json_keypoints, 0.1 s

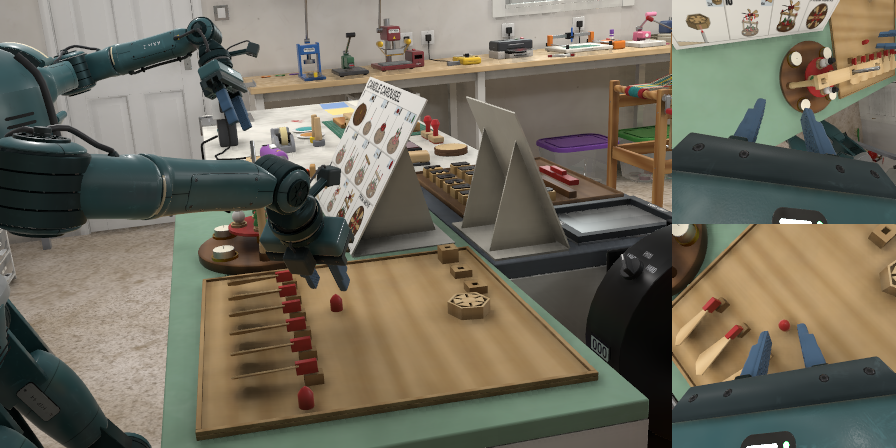R 531 -181 63, 29 49 -82, 86 -51 0, 36. L 434 381 212, 25 -51 -82, -44 -82 37, 48. Base. Camera 429 -1167 450, 12 95 -29, 99 -14 -8
{"right": {"points": [495.7, -240.3, 161.5, 506.6, -167.1, 63.0, 554.6, -195.5, 63.1]}, "left": {"points": [404.4, 442.6, 311.4, 418.8, 353.6, 225.1, 449.0, 409.3, 199.7]}, "base": [0.0, 0.0, 0.000]}

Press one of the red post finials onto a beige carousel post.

{"right": {"points": [495.4, -240.1, 162.4, 506.5, -167.0, 63.8, 554.5, -195.4, 64.0]}, "left": {"points": [404.0, 442.7, 311.5, 418.4, 353.7, 225.3, 448.6, 409.5, 199.8]}}
